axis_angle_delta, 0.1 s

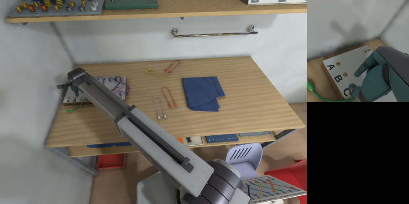R 640 592 928, -12 19 -98, 88 48 -1, 4, tips 15 31 122, 15 64 122, 6 36 86, -8 31 78, -18 32 70. Base. Head -5 53. Camera 28 167 1606, 60 -5 -80, -8 -100 0

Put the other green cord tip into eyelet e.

position: -1.6 0.1 -0.2; rotation: 0.67 0.37 -0.64 9.3; gripper: 0.4; thumb: 0.0 0.0 0.0; index: 0.0 0.0 0.0; middle: 0.0 0.0 0.0; ring: 0.0 0.0 0.0; little: 0.0 0.0 -0.1
base: 0.0 0.0 0.0
